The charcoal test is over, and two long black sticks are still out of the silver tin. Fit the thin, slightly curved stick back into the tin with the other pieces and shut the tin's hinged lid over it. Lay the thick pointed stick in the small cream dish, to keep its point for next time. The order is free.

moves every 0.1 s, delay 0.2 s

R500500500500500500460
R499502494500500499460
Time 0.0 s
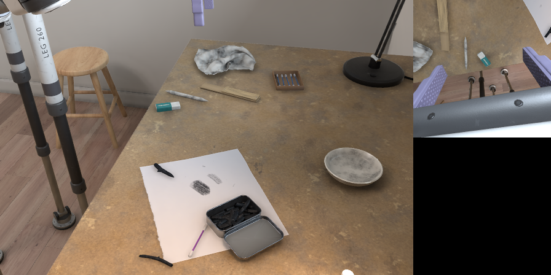C536 R496586480505600495483496402110e437545414

R498505486500500499460
R495510474500501498500
R493515462499501496460
R492519454499501495460
R491520450499501495464
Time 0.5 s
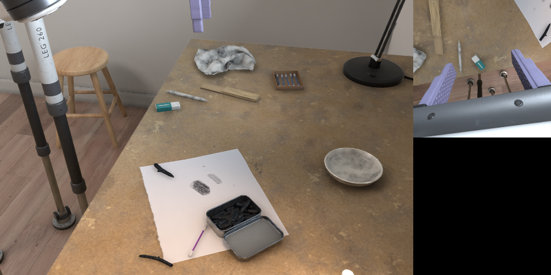C536 R495589472508600494482496402073e433547409

R491520449499501495500
R490520449499501495500
R490520449499501495500
R491520448499501495500e458522478
R491520448499501495500
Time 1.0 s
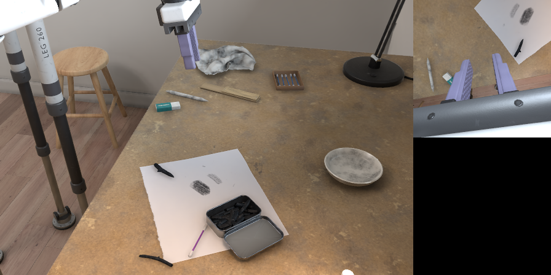C536 R490600445518598493480496402030e413555393

R491521449499501495500
R491520449499501495500
R490520449499501495500
R490520449499502495500
R491521449499502495500
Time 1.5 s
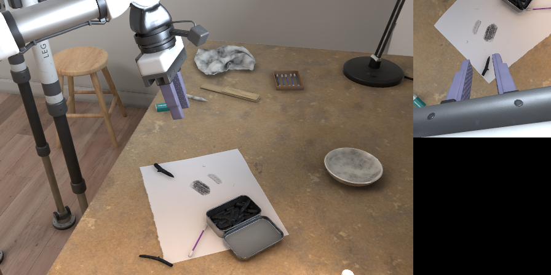C536 R486609420526596492478497402030e391566384

R491521449499501495500
R490520448499501495500
R490520448499501495500
R491520449499501494500
R491522452499501494500
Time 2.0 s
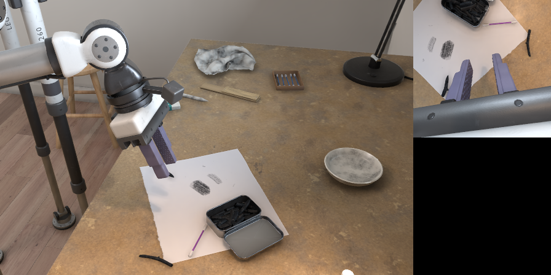C536 R481621390536593489476498403030e372577382

R491523454499502494500
R493524465499502494500e484525505
R496524481499501495500
R499517493499500496500
R500507499
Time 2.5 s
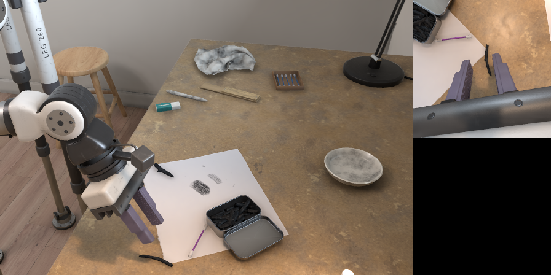C536 R477634367545588488473500404030e361588384

hold
R500500500
hold
R501506501500501500500
R501515504500502500483
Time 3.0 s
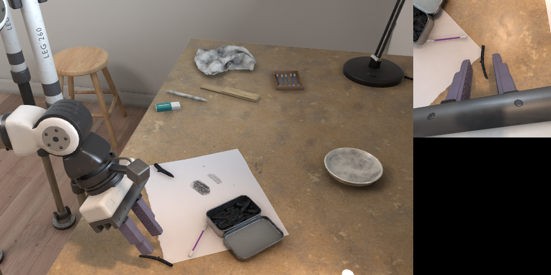C536 R477637366548587487473500404030e359592385

R501521504
R500520502
R500515500
R499510500
R499505500
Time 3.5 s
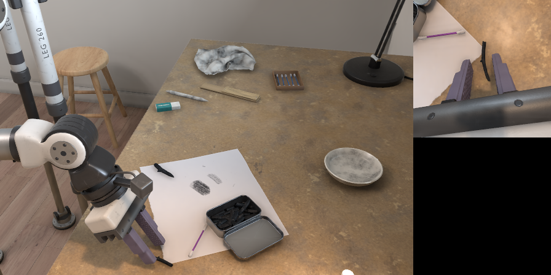C536 R477645367547587486472500404022e359596385

R500501500
hold
hold
R500500500500501500497
R500500500500501500496
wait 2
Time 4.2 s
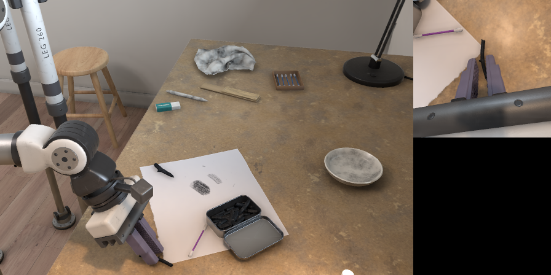C536 R477647367547587486471500404013e359597386

R500500500500500500497
hold
hold
hold
R500494500
R501486500500499500508
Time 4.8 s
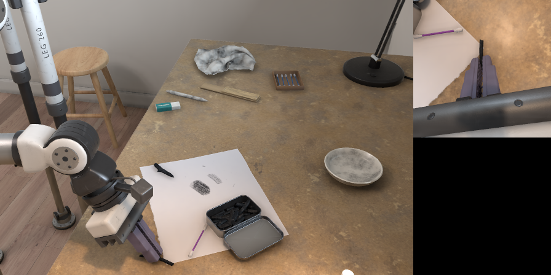C536 R477647367547587486471500404004e359597386

R504475502500493500500
R508469506500488500500
R516473512500485500500
R524484518500483501500
R533493523500482501500
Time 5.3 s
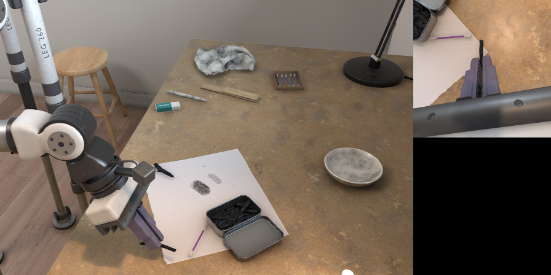C536 R479638368548587490480500402004e360592384

R540498528500483500500
R542500530500483499500
R541500529500483499500
R535502525500484500500
R527505519500485500500
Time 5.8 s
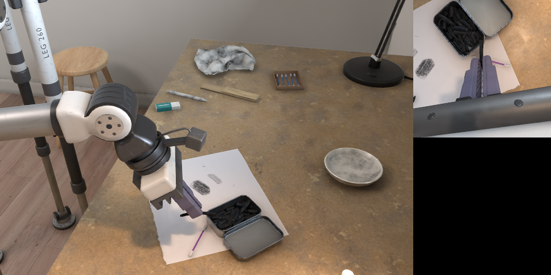C536 R496633381549587505512500401004e378590383

R517510512500489499500
R510514507500492500500
R504510503500496500500
hold
R499500500
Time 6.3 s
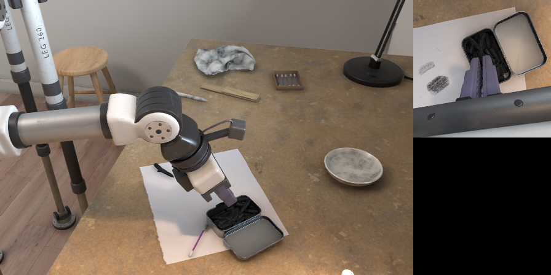C536 R509636390546587516534500406004e392592384

hold
R500501500
R500507500
R499512500
R499513500
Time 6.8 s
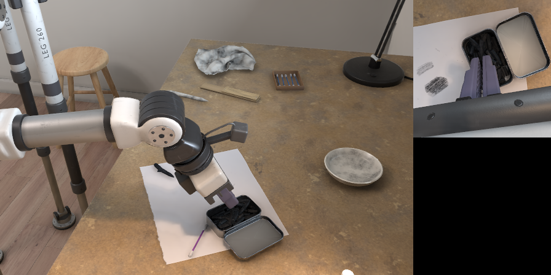C536 R509638391546587517536500407004e392592385

R500510499500500500510
R500505499
hold
hold
hold
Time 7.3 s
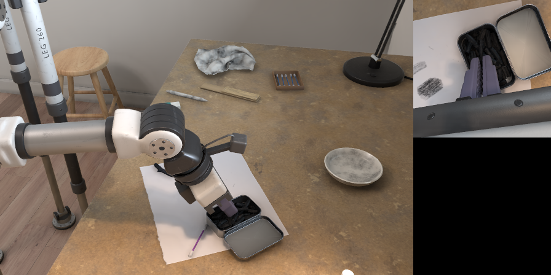C536 R509643391546587517536500407008e392595385

hold
hold
hold
hold
hold
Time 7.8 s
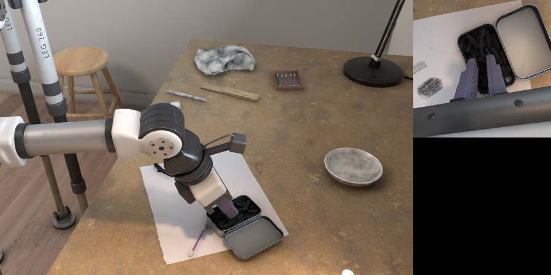C536 R509643391546587517536500407014e391595385

hold
hold
R500494500
R500488500500501500500
R501484499501506501500
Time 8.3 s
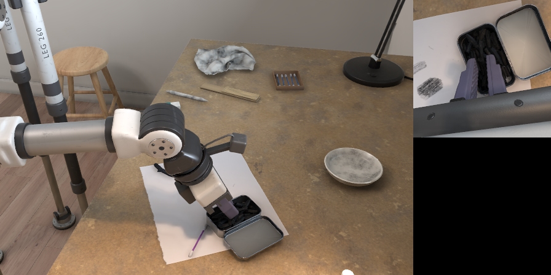C536 R509643391546587517536500407014e391595385

R503485497501512503540
R504491494501516504540
R505496492501518504540
R506500490502519504540
R508502489502519504530e514497503
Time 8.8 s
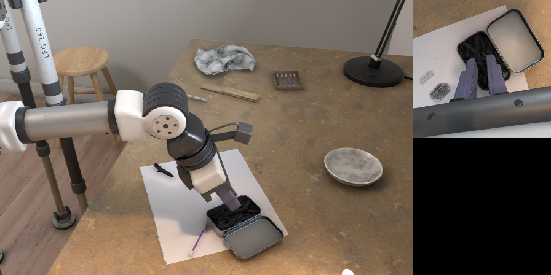C536 R510637389545589511521502402015e393589384

R508503487501519504500
R508503488501518504500
R508503487501519504500
R509503487501519504500
R509503487501518504500
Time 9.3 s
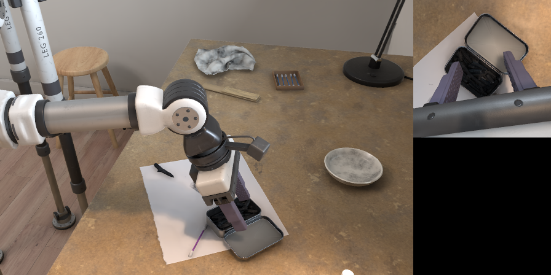C536 R514638383539592498483505402060e400586386

R508503486501518504500
R508503486501519504500
R509503487502519504500
R509503487502518504500
R508503487501518504500
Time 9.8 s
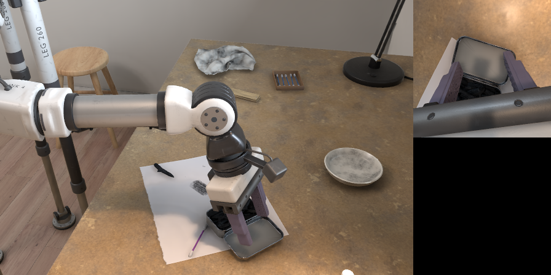C536 R519640375529595488449505414060e411583389

R508502487501519504500
R508502488501518504500
R507503489501516504500
R506503491501514503500
R504502493500510502500
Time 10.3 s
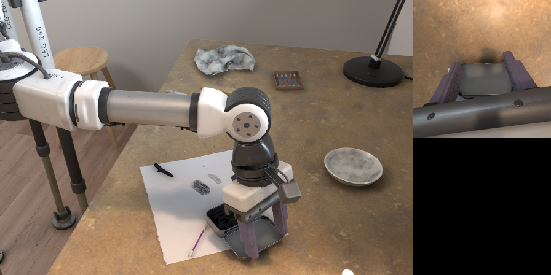C536 R524641368516597484423502436060e424581396

R503502496500505501500
R501508499500502501500
R499513503
R497512506
R495506507
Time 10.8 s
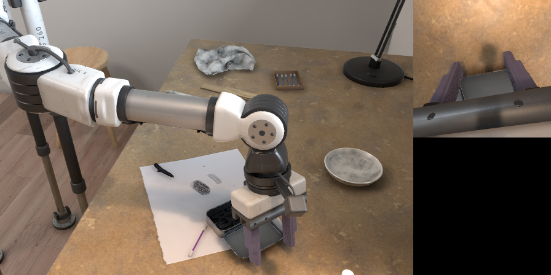C536 R525644366511598483416500446060e432582402

R495502508504500502500
R494500508508500505500
R493500513510500506500
R490500517510500506500
R486500521510500506500
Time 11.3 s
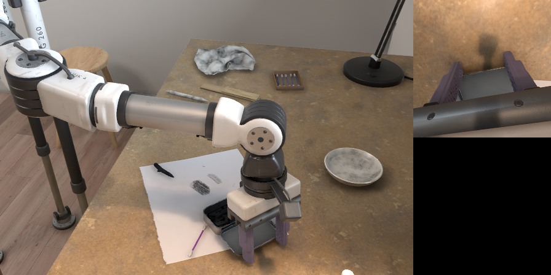C536 R522647370506599490416500446060e431583402

R485500524510500506500
R484501525510500506500
R485501525510500507500
R486501522510500507500
R488500520510500506540
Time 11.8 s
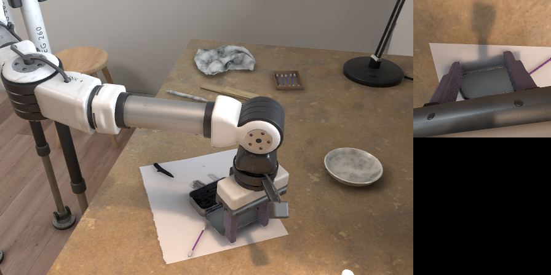C536 R515647382495600508416500446060e430584401

R490500515511500506540
R494499510510500506540
R498495504506500504540
R500490500502500502540
R498489504503500502533
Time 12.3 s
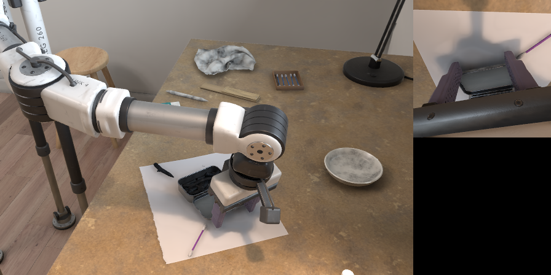C536 R510647390484595525416500446069e432586403

R494492510505500503500
R492494513507500504500
R491494514507500504500
R492495514507500504500
R493496511506500504500
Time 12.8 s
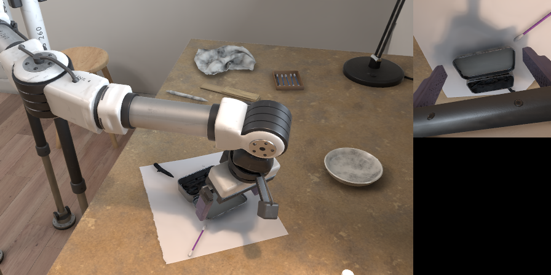C536 R508642394480592532416500446109e434585404

R496498506
R498499503501500501500
hold
R500500500
R500502499
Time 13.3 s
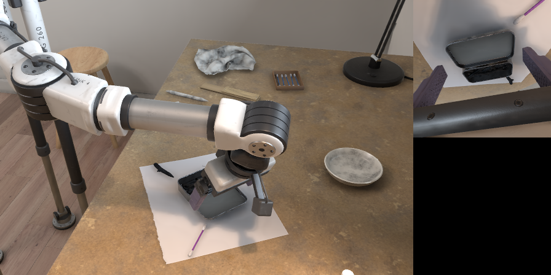C536 R505640398475589539416500446109e433586403

R500508499
R499514499
R500515499
R500511499
R500505500
hold
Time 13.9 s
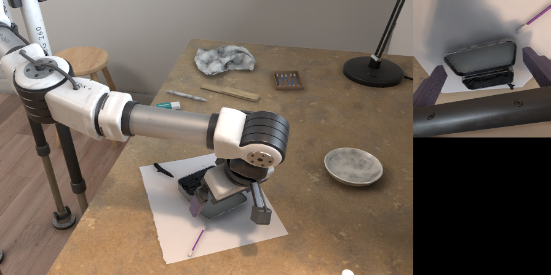C536 R504644398475588539416500446109e434588404

hold
R500500500500500500496
hold
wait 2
R500500500500500500496
hold
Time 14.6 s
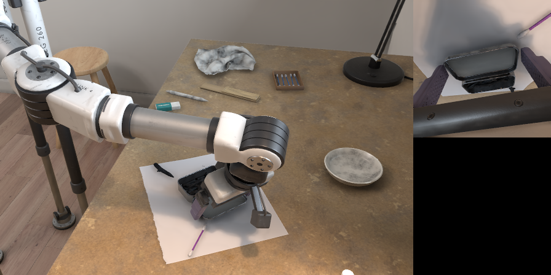C536 R504646398475588539416500446105e434588404

R500500500500500500496
hold
R500500500500500500496
hold
hold
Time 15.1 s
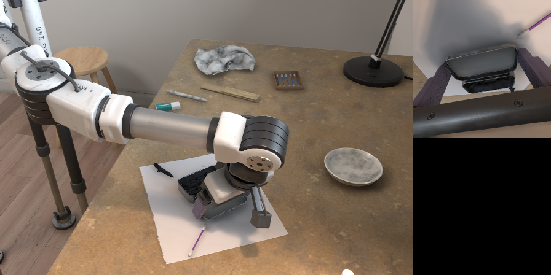C536 R504646398475588539416500446097e434589404

hold
R500500500500500500496
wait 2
R500499500498500499500
R500497500496500498500
R500496499495500497500
R500496499494500496500
R500497500494500496500
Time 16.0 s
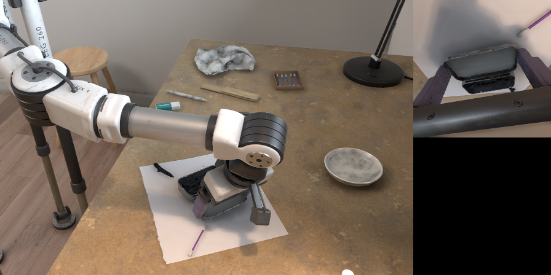C536 R504646398476590537416500446096e432588403

R500497500494500496500
R500497499494500496500
R501497500494500496500
R500498500494500496500
R500498500494500496500
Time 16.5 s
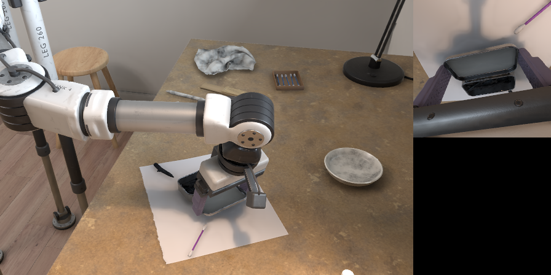C536 R504644398483595526416500446096e425587397

R500498500494500496500
R500498501494500496500
R500498500494500496500
R499497500494500496500
R500497500494500496500e490500495
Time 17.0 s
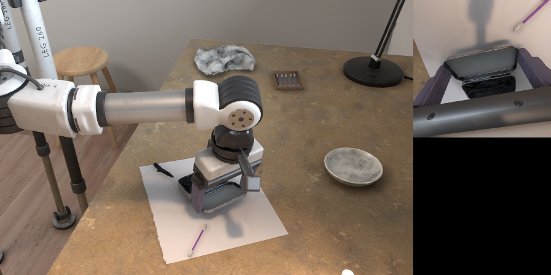C536 R505643398490598516416500446096e419586394

R500497500493500496500
R500497500493500496500
R500497500494500496500
R500498499494500497500
R501498499494500497500
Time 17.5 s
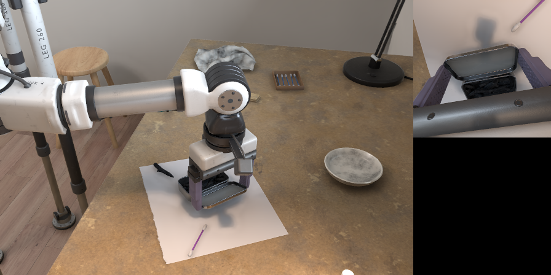C536 R504642398497600504416500446096e415585391

R502498498494500496500
R502497497494500496500
R502497497493500496500
R502498497493500496500
R502498496494500496500
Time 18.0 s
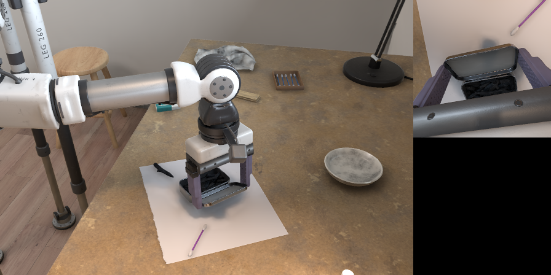C536 R505640397505600492416500446096e412583390

R503498495494500496500
R503498495494500496500
R503498495493500496500
R504497495493500496500
R504498495494500496500
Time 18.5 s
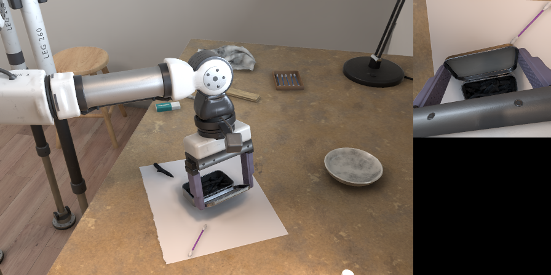C536 R506639395513597480416500446096e410582389

R504498494494500496500
R504498494494500496500
R504498494493500496500
R503498494493500496500
R504498494494500496500
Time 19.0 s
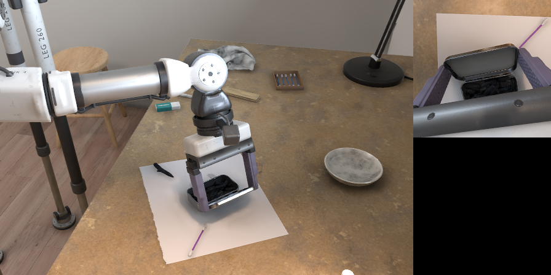C536 R509638392520593469416500446096e409580388

R504498494494500496500
R504499493494500496500
R504498493493500496500
R504498494493500496500
R504498495494500496500
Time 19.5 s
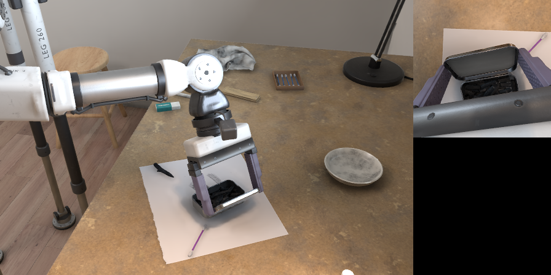C536 R511637389527587458416500446096e408580388

R504498494494500496500
R503499494493500496500
R503499495493500496500
R503498495494500496500
R503498495494500496500
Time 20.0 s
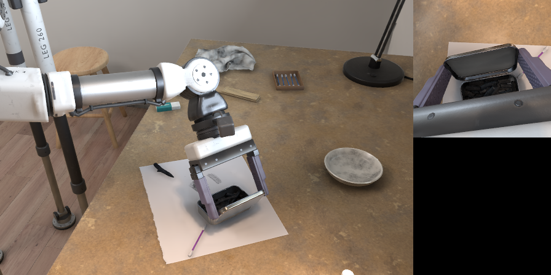C536 R513636385533579448415500447096e408579388

R503499495493500496500
R503499496493500496500
R503499497494500496500
R502500497494500496500
R502500497494500496500
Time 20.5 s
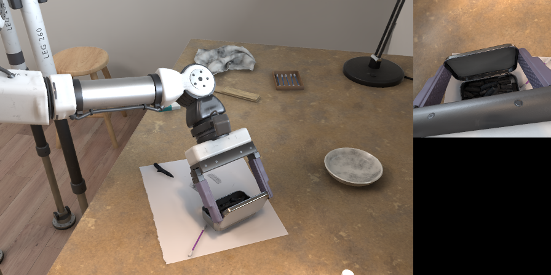C536 R514636383539569439415500447096e408580388

R501500497493500497500
R501500498493500497500
R501500499494500496500
R500500500494500496500
R500501500494500496500e502501501
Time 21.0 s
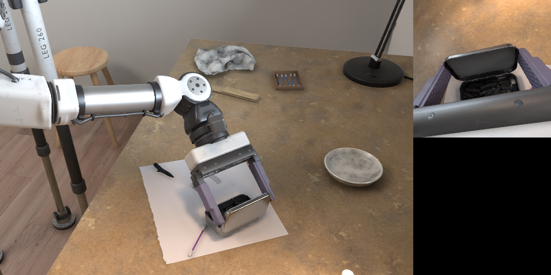C536 R515636381543559431415499447096e408581388

R500500501495500497514e503496501
hold
hold
hold
R500500500
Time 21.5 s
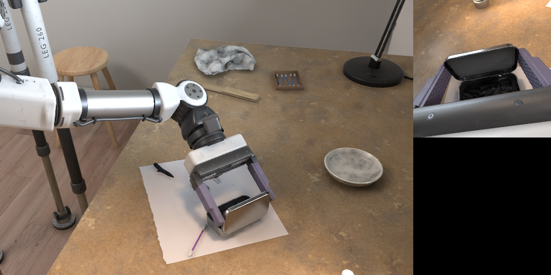C536 R515636382546550427415500447096e409581388

hold
hold
hold
hold
hold
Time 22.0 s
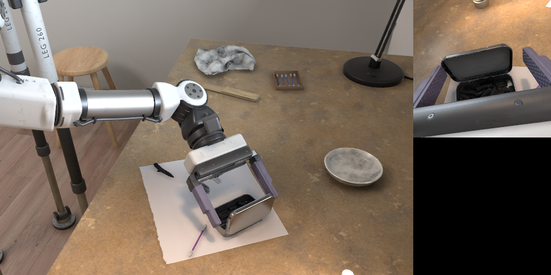C536 R515636381546550427415500447110e409581388

R504498493506500503500
R508495486512500507500
R510493482515500509500
R510494484516500510460
R508495489517500511500
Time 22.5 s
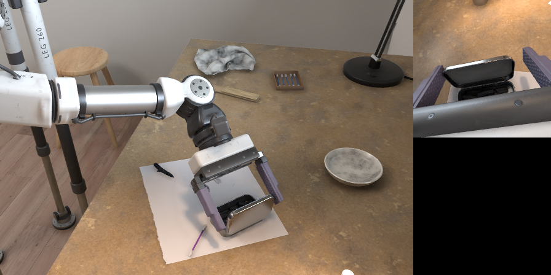C536 R518634378542561433415500447110e409579388

R504496494517500510500
R501497498517500510500
R499499502515500509500
R499500503509500506500
hold
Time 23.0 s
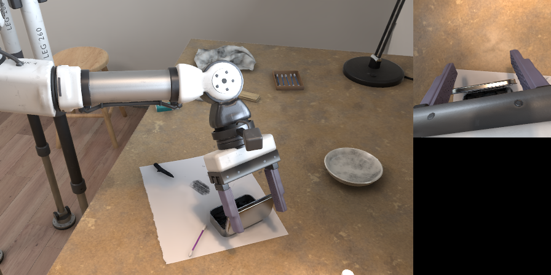C536 R520632373528585455415500447071e413576390

R500500500501500500500
R500500500500500500490
hold
R500500500
hold
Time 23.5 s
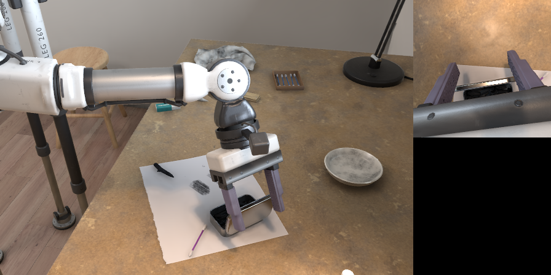C536 R520632374525588460415500447070e415576391

hold
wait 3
R500501505501501500500
R499501511502501501500
R496499515
R493496516
